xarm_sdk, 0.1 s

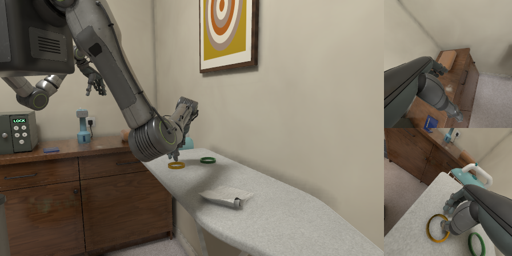R 506 -331 919, 0 -1 -100, 71 71 -1, 27, tips 18 33 148, 28 78 149, 8 78 149, -12 48 79, -26 47 70. L 729 265 1195, 0 0 -100, -100 0 0, 114, tips 18 13 147, 25 -124 148, 5 -124 149, -15 -125 145, -33 -123 122. Camera -483 -795 1205, 92 35 -15, 35 -93 -1
right.set_servo_cartesian([506.0, -330.7, 919.1, -179.5, 0.1, 135.0])
right.set_gripper_position(200)
right.move_thumb(17.8, 33.3, 148.2)
right.move_index(28.4, 78.1, 149.3)
right.move_middle(7.6, 77.8, 149.2)
right.move_ring(-11.6, 48.2, 78.5)
right.move_little(-25.8, 47.0, 70.5)
left.set_servo_cartesian([729.0, 265.4, 1195.0, 179.9, 0.1, -90.0])
left.set_gripper_position(850)
left.move_thumb(17.9, 12.6, 147.0)
left.move_index(25.1, -124.1, 148.4)
left.move_middle(4.8, -124.5, 149.1)
left.move_ring(-14.9, -125.3, 144.6)
left.move_little(-33.4, -123.0, 122.4)

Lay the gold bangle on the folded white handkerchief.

right.set_servo_cartesian([505.5, -331.4, 898.1, -179.5, 0.0, 134.6])
right.set_gripper_position(203)
right.move_thumb(17.9, 33.1, 148.3)
right.move_index(28.4, 77.8, 149.4)
right.move_middle(7.7, 78.3, 149.4)
right.move_ring(-11.6, 48.2, 78.1)
right.move_little(-25.7, 47.0, 70.5)
left.set_servo_cartesian([728.8, 265.4, 1195.1, 179.9, 0.1, -90.0])
